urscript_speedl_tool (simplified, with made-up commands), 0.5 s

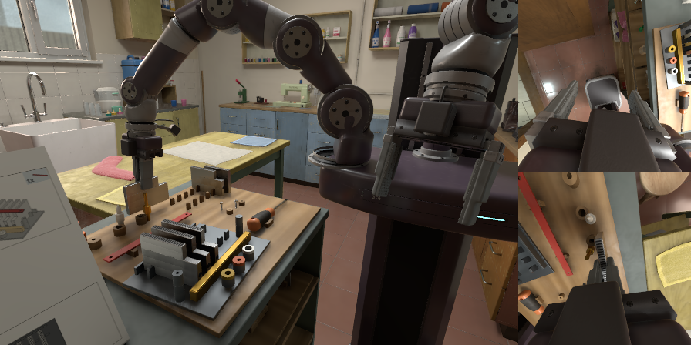R -289 265 675, -5 100 -8, -83 0 56, 11. L 206 151 333, -22 96 -19, -64 1 77, 94. Base. Camera 365, 0 33 94, 100 -1 0

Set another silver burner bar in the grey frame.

right: speedl(in_tool([0.028, -0.056, -0.160, -0.02, -0.01, 0.35]), a=5)
right: rq_move(255)
left: speedl(in_tool([0.000, 0.000, 0.000, 0.00, 0.00, 0.00]), a=5)
left: rq_move(0)
set_base([0.000, 0.000, 0.000])
